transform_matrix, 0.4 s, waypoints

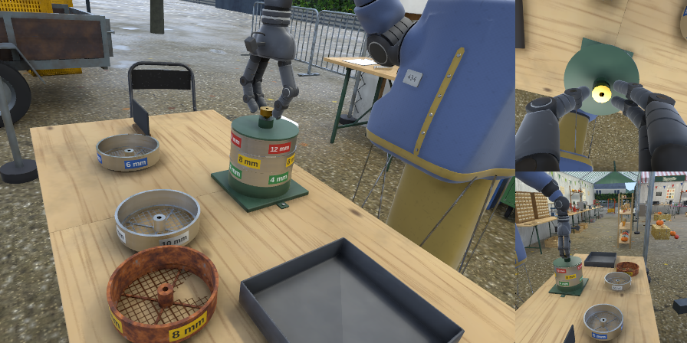R 656 -37 219, -2 1 -100, 31 -95 -1, 38, tips 0 -31 177, 15 30 178, -15 30 178. Camera 1049 622 445, -45 -76 -46, -88 46 9
matrix: 0.952 0.307 -0.015 0.656 0.307 -0.952 0.006 -0.037 -0.013 -0.010 -1.000 0.219; gripper: 0.038; thumb: 0.000 -0.031 0.177; index: 0.015 0.030 0.178; middle: -0.015 0.030 0.178

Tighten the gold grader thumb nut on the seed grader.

matrix: 0.435 0.900 -0.011 0.656 0.900 -0.435 0.004 -0.036 -0.001 -0.012 -1.000 0.220; gripper: 0.024; thumb: 0.000 -0.023 0.177; index: 0.015 0.023 0.178; middle: -0.015 0.023 0.178
